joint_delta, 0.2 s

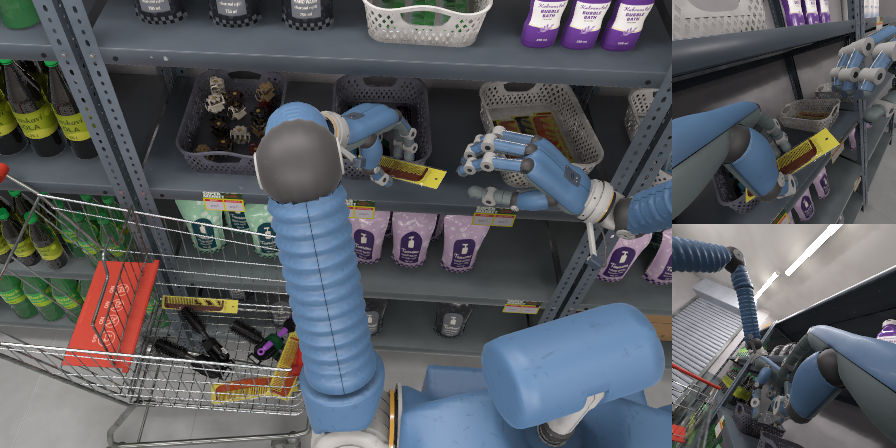R joints 148 8 13 125 -68 79 17, 554 70 1194, 28 86 -43, 13 41 90, 44, tips 27 40 198, 37 110 200, 7 110 199, -22 111 193. L joints 161 10 -10 112 -106 40 83, 663 231 1113, 9 -37 -93, -85 46 -26, 51, tips 27 -36 198, 42 -112 200, 11 -112 199, -19 -69 90. Torso joints 184. Camera -322 290 2133, 62 5 -78, 7 -100 0

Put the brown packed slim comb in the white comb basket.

R527541445540437520504499t500500500 L507552568527590436306485t501493499i500504499m500503499r500500500
